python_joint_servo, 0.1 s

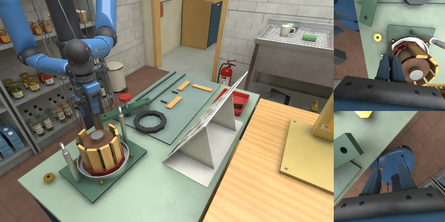R joints -26 -10 106 0 -96 -140, 341 -89 855, 0 0 -100, -24 -97 0, 42. L joints -35 32 74 0 -105 -43, 526 -94 986, 1 0 -100, 98 21 1, 9. Torso joints 781. Base. Camera 1174 -203 1420, -66 45 -60, 57 82 -1
right.servo_j([-0.452, -0.180, 1.857, 0.002, -1.679, -2.443])
right.gripper.move(0.042)
left.servo_j([-0.605, 0.564, 1.283, 0.000, -1.839, -0.749])
left.gripper.move(0.009)
torso.move(0.781)
base.move(0.000, 0.000, 0.000)

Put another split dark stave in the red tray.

right.servo_j([-0.451, -0.180, 1.856, 0.001, -1.679, -2.444])
left.servo_j([-0.531, 0.483, 1.419, -0.056, -1.913, -0.631])
left.gripper.move(0.008)
